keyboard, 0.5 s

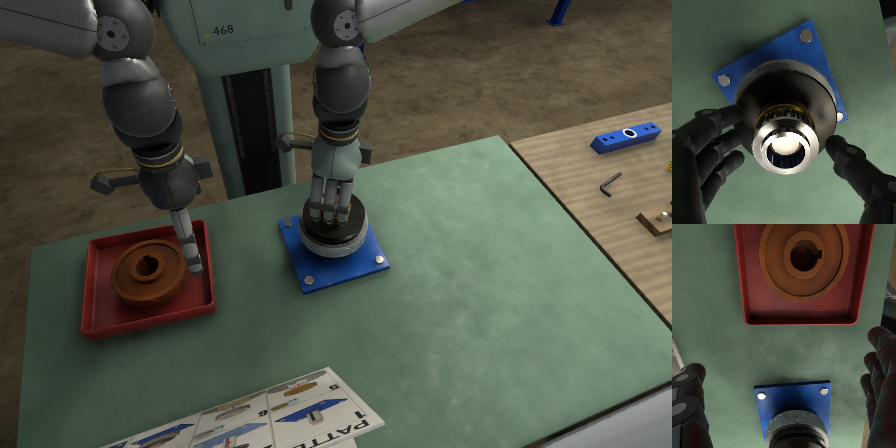R -214 537 399, -1 100 0, -33 0 94, 126, tips 0 -80 143, 23 78 144, 0 78 144, -23 78 145. L 17 562 487, -1 100 1, 19 -1 98, 73, tips 0 46 145, 23 -44 147, 0 -44 147, -23 -44 147. Base. Camera 716, 3 80 61, 100 -4 0

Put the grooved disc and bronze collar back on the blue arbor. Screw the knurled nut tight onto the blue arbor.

L> e4 x17 thumb 0 -10 0 index 0 11 0 middle 0 10 0 ring 0 11 0
